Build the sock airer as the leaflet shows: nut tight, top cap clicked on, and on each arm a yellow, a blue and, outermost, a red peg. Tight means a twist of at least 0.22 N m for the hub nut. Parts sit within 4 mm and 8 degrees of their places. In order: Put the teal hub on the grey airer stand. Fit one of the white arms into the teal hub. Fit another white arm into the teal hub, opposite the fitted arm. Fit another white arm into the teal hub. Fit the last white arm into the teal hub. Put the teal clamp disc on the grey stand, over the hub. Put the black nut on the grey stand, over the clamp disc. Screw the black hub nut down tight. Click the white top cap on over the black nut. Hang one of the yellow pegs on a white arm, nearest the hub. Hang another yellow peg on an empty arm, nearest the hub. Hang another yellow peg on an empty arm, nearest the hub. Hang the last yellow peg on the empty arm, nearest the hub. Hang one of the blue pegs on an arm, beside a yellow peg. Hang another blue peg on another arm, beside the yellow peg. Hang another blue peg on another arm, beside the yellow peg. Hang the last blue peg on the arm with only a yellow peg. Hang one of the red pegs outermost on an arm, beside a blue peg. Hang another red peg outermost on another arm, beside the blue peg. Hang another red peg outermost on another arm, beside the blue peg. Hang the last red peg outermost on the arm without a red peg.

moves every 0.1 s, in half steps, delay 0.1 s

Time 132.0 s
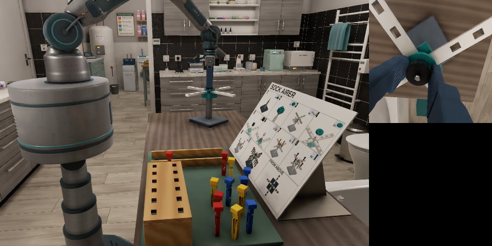C518 R538555573500600500528500596035e470435534

R510498492500602498500
R510498490500598498500
R506498490500582500500
R504498492500564500500
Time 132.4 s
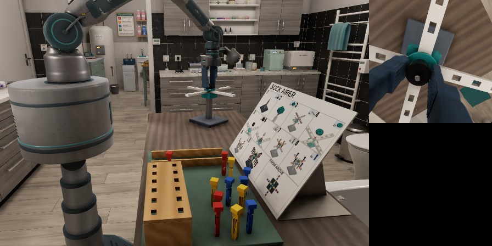C518 R540555571500600500582500557035e471436533

R502498492500556500500
R500498492500552500500
R500498496500534500500
hold
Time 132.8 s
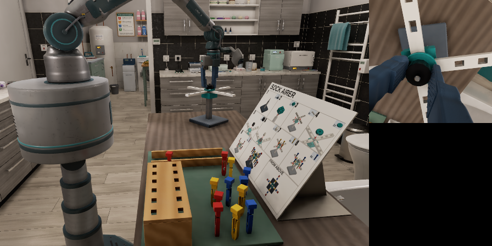C518 R541555570500600500596500527035e472436532

hold
R498498498500502500500
hold
R498498498500510500500
R500498494500526500500
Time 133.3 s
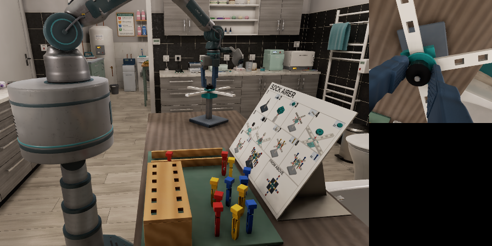C518 R541556570500600500597500525034e472436532

R500498494500528500500
R498498496500518500500
hold
hold
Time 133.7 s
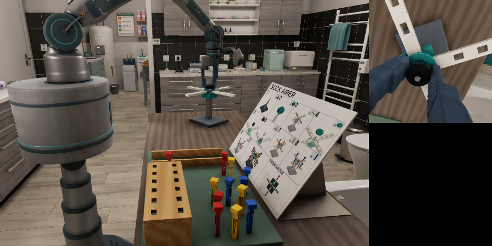C518 R541556570500600500599500512034e472436532

hold
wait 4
R498498498500516500500
R500498496500528500500
R498498496500524500500
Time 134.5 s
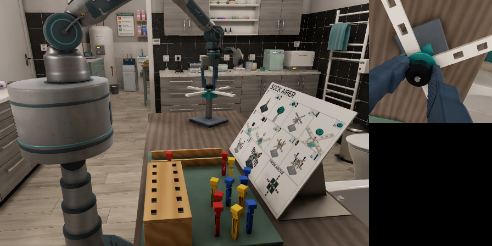C518 R541556569501600499600500503034e472436532

hold
R498498498500506500500
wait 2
R498498498500504500514
R498498498500502500512
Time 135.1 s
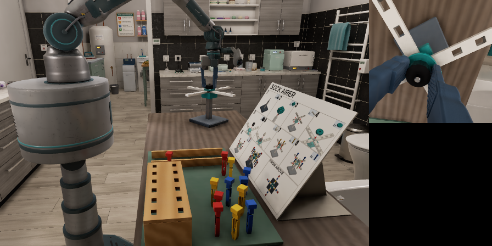C518 R541556569501600499600499499034e472436532

hold
hold
hold
hold
hold
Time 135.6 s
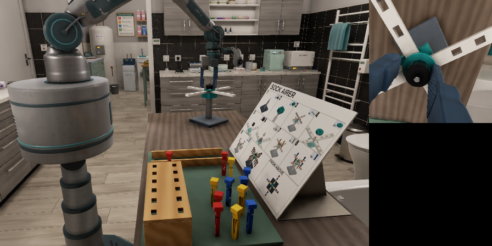C518 R541556569501600499600499498046e472436532

hold
R498494498
R498478498
R500458498
R498442490502502502500
R495442474502504504500
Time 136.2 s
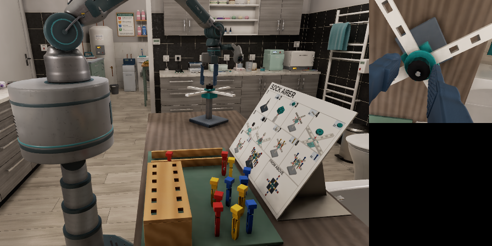C518 R541549569500600500600500498046e470433531

R491458442504506510500
R486478411507508516500
R483490387511512518500
R476496379513514519483
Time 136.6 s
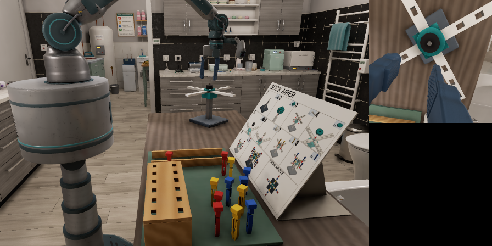C518 R539543552491599505599509492046e470427520

R470496377513514519500
R467498379515514519500
R463496382517516517500
R459496384517518515500
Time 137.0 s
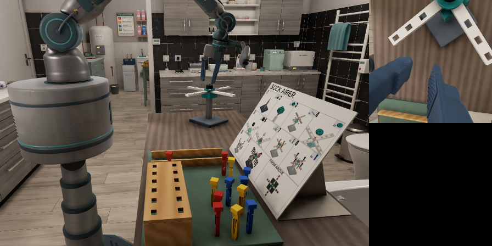C518 R533543527479596518596524483029e471423503

R455494386519518513500
R455494386523520513500
R455496386525522511500
R455498388524524507500
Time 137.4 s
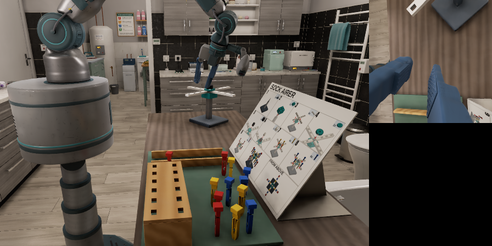C518 R524543503475590537590536474029e470420485

R455500390526526503500
R457500390528528501500
R461504386528530497500
R463506386526532495500
